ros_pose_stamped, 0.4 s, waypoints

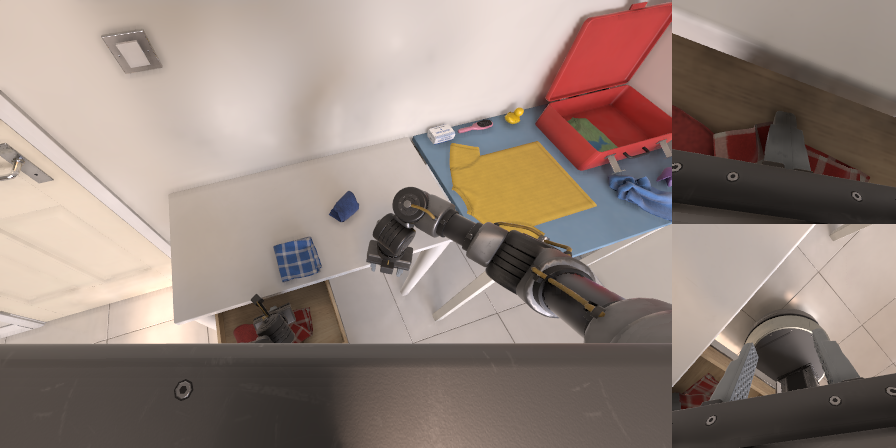R 426 -144 832, -2 -6 -100, -25 -97 7, 60. L 348 198 673, 48 23 -85, 43 -90 0, 0. Base. Head 0 60. Camera 117 0 1626, 50 0 -87, 0 -100 0
right_pose: {position: {x: 0.4257, y: -0.1439, z: 0.8322}, orientation: {x: 0.992, y: -0.125, z: -0.006, w: 0.032}}
right_gripper: {position: 0.0599}
left_pose: {position: {x: 0.3483, y: 0.1981, z: 0.6731}, orientation: {x: -0.937, y: -0.212, z: -0.271, w: 0.060}}
left_gripper: {position: 0.0000}
base: {forward: 0.0000, left: 0.0000, turn_left: 0.000}
head: {pan: 0.000, tilt: 1.046}

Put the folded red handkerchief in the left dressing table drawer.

right_pose: {position: {x: 0.4255, y: -0.1448, z: 0.8321}, orientation: {x: 0.992, y: -0.124, z: -0.004, w: 0.027}}
left_pose: {position: {x: 0.3509, y: 0.1895, z: 0.6717}, orientation: {x: -0.939, y: -0.202, z: -0.272, w: 0.057}}
base: {forward: 0.0000, left: 0.0001, turn_left: -0.001}
head: {pan: 0.008, tilt: 1.044}
